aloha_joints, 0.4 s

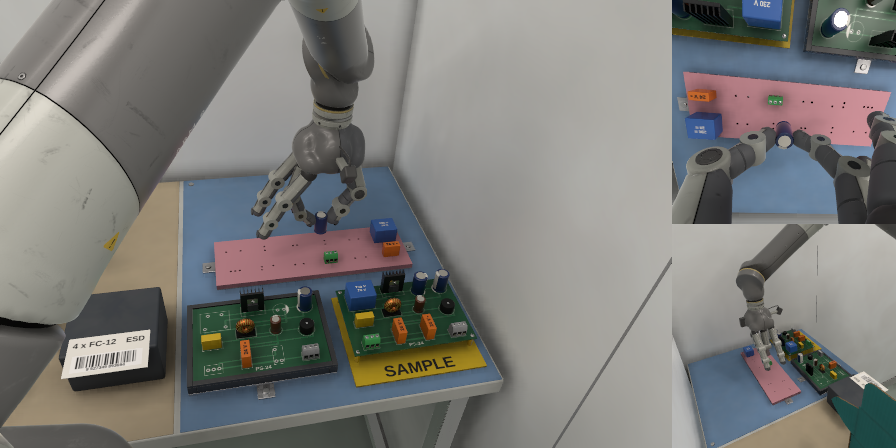R joints 40 49 20 83 -33 61 -133, 626 -270 95, -1 5 -100, -18 98 5, 17, tips 0 -21 175, 30 103 173, 0 19 178, -30 103 172. Torso joints 830. Base. Camera -66 -209 633, 77 -10 -63, -8 -100 6
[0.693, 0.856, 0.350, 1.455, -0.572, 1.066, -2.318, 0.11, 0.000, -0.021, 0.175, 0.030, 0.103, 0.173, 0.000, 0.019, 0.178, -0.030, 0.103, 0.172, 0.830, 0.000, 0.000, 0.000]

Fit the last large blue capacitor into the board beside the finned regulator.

[0.663, 0.676, 0.246, 1.774, -0.375, 0.835, -1.710, 0.01, 0.000, -0.011, 0.172, 0.030, 0.100, 0.175, 0.000, 0.005, 0.172, -0.030, 0.094, 0.177, 0.830, 0.000, 0.000, 0.000]
